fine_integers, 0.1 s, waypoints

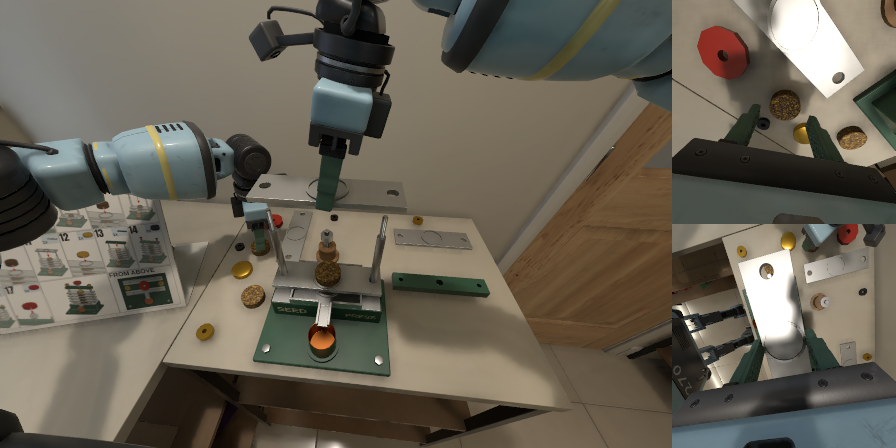R 448 39 292, 1 18 -98, 100 -2 0, 57. L 579 239 50, -7 12 -99, -87 -49 0, 64. Base. Head 5 42. Camera 200 8 450, 74 7 -67, 9 -100 0
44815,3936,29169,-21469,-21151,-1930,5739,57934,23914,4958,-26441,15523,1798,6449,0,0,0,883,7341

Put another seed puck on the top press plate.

44580,4317,26769,-21444,-21139,-1935,4340,57891,23943,5037,-26437,15522,1797,6449,-37,4,1,871,7282
